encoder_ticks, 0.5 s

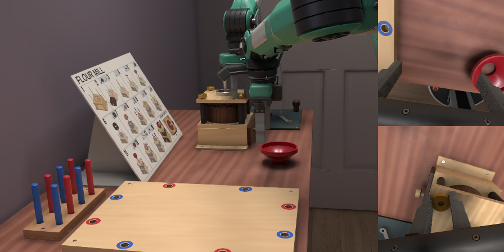R joints 115 13 -123 104 -70 59 143, 517 -5 962, 0 1 -100, 90 43 0, 24. L joints 99 59 -112 130 -96 76 -109, 429 249 925, 0 0 -100, -1 -100 0, 110. Torso joints 638. Base. Camera 317 1379 1253, 24 -93 -26, -97 -24 -6
3353,2192,650,3232,1250,2723,3677,24,3179,2714,770,3532,960,2913,807,110,638,0,0,2048

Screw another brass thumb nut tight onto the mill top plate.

3352,2192,651,3232,1250,2725,3670,39,3179,2715,770,3532,960,2913,807,110,638,0,0,2048
